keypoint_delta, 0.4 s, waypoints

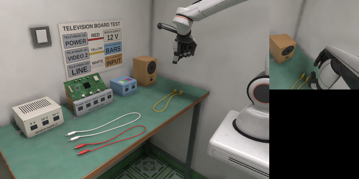R 239 301 1037, -8 99 11, 47 -6 88, 12, tips 24 42 154, 25 88 157, 9 62 105, -14 57 93, -30 55 85. Base. Camera 508, 0 41 91, 100 0 0

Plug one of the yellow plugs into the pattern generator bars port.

R490545496507500527520499504t501504499i500499500m500500500r500500500l501500499
